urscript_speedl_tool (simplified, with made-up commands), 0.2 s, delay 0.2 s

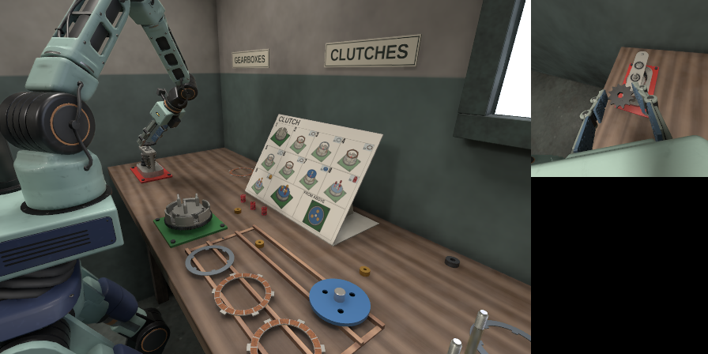R -443 247 1071, -66 69 30, 43 1 90, 56. Base. Camera 417, 0 35 94, 100 0 0

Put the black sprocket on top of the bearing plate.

speedl(in_tool([0.042, 0.069, 0.075, 0.01, 0.00, -0.02]), a=5)
rq_move(169)
set_base([0.000, 0.000, 0.00])
